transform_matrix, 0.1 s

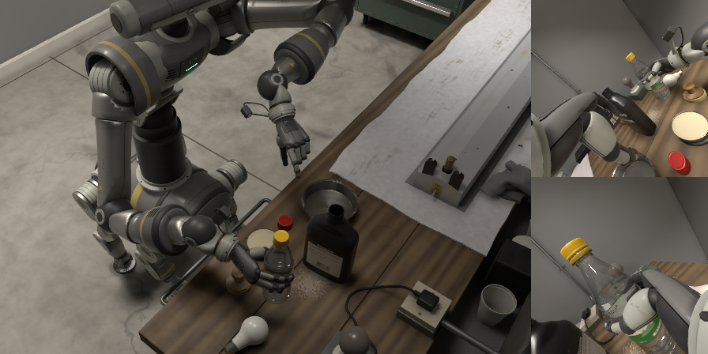R 754 -285 142, 68 71 -17, 72 -69 -1, 45, tips 12 14 105, 18 73 106, 3 71 105, -10 74 102, -23 82 89. L 620 -84 188, 32 -19 -93, -80 46 -37, 40, tips 12 -3 104, 12 -76 105, 5 -36 63, -8 -34 55, -18 -33 50. Camera 1106 -824 1106, -41 54 -73, 79 61 1
right matrix: 0.123 0.719 0.683 0.754 0.115 -0.694 0.710 -0.285 0.986 -0.009 -0.168 0.142; gripper: 0.045; thumb: 0.012 0.014 0.105; index: 0.018 0.073 0.106; middle: 0.003 0.071 0.105; ring: -0.010 0.074 0.102; little: -0.023 0.082 0.089
left matrix: -0.502 -0.805 0.317 0.620 -0.865 0.465 -0.191 -0.084 0.006 -0.370 -0.929 0.188; gripper: 0.040; thumb: 0.012 -0.003 0.104; index: 0.012 -0.076 0.105; middle: 0.005 -0.036 0.063; ring: -0.008 -0.034 0.055; little: -0.018 -0.033 0.050

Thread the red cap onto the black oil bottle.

right matrix: 0.125 0.719 0.684 0.753 0.117 -0.695 0.709 -0.285 0.985 -0.009 -0.171 0.143; gripper: 0.030; thumb: 0.016 0.040 0.099; index: 0.018 0.057 0.105; middle: 0.003 0.065 0.104; ring: -0.010 0.070 0.102; little: -0.024 0.082 0.089
left matrix: -0.502 -0.804 0.319 0.620 -0.865 0.465 -0.190 -0.084 0.004 -0.371 -0.929 0.188; thumb: 0.012 -0.004 0.104; little: -0.018 -0.033 0.049
